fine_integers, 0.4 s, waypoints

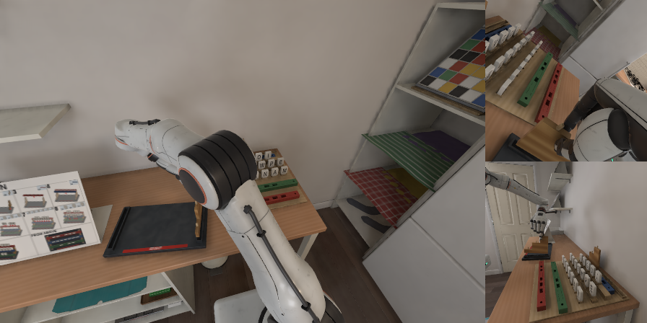R 538 203 181, -13 -4 -99, -15 -99 6, 0, tips 21 54 176, 23 81 178, 9 64 90, -14 60 80, -31 59 72. Base. Camera 23 138 753, 73 -18 -66, -23 -97 0
53789,20315,18131,30768,-2419,-1986,0,2143,5391,17633,2263,8131,17752,929,6362,8999,-1408,6004,7982,-3121,5946,7241,0,0,0

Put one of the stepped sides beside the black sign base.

53736,20280,17184,30763,-2415,-2002,0,2336,7028,17097,2500,6551,17170,920,6354,8974,-1428,6041,7970,-3044,5896,7234,-2,0,0
